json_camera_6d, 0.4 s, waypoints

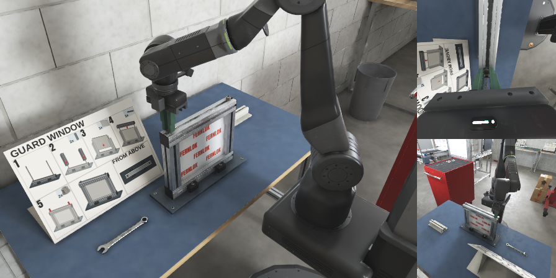R -116 -36 976, -1 80 60, 80 36 -47, 12. Base. Camera 1608, 1 -80 -60
{"arm": {"position": [-0.116, -0.036, 0.976], "rotation": [0.594, -0.479, 0.647, 0.805, 0.361, -0.472], "gripper": 0.012}, "base": [0.000, 0.000, 0.000]}

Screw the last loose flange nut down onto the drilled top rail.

{"arm": {"position": [-0.115, -0.035, 0.977], "rotation": [0.999, -0.013, 0.032, 0.033, 0.601, -0.799], "gripper": 0.000}, "base": [0.000, 0.000, 0.000]}
